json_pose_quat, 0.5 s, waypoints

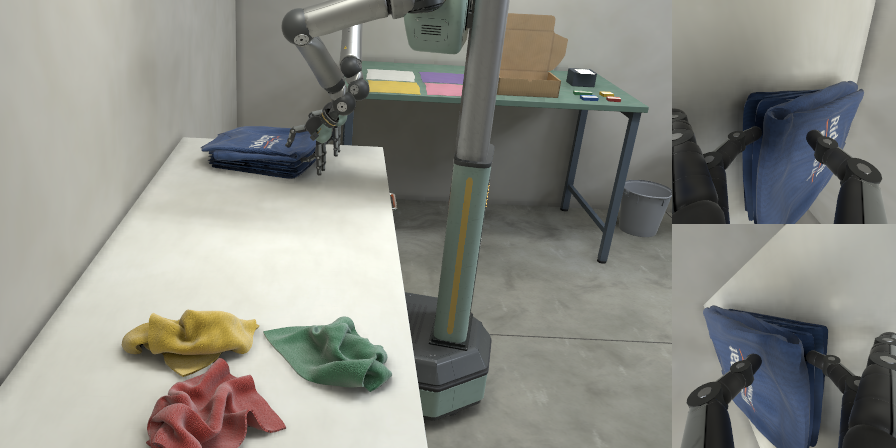R 458 -119 890, 64 0 -77, -77 -1 -64, 51, tips 0 -35 145, 23 100 131, 0 34 146, -23 103 129. L 459 95 892, 65 1 -76, 76 1 65, 51, tips 0 35 145, 23 -102 130, 0 -33 146, -23 -103 129. Base. Camera -194 2203 1625, 21 -89 -41, -97 -25 5
{"right": {"position": [0.458, -0.119, 0.890], "rotation": [0.238, -0.667, 0.663, -0.243], "gripper": 0.051, "thumb": [0.000, -0.035, 0.145], "index": [0.023, 0.100, 0.131], "middle": [0.000, 0.034, 0.146], "ring": [-0.023, 0.103, 0.129]}, "left": {"position": [0.459, 0.095, 0.892], "rotation": [0.242, 0.660, 0.668, 0.244], "gripper": 0.051, "thumb": [0.000, 0.035, 0.145], "index": [0.023, -0.102, 0.130], "middle": [0.000, -0.033, 0.146], "ring": [-0.023, -0.103, 0.129]}, "base": [0.000, 0.000, 0.000]}

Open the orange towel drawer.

{"right": {"position": [0.450, -0.119, 0.889], "gripper": 0.050, "index": [0.023, 0.103, 0.128], "middle": [0.000, 0.033, 0.146], "ring": [-0.023, 0.103, 0.130]}, "left": {"position": [0.451, 0.095, 0.892], "gripper": 0.050, "thumb": [0.000, 0.034, 0.145], "index": [0.023, -0.103, 0.129], "middle": [0.000, -0.033, 0.147]}}
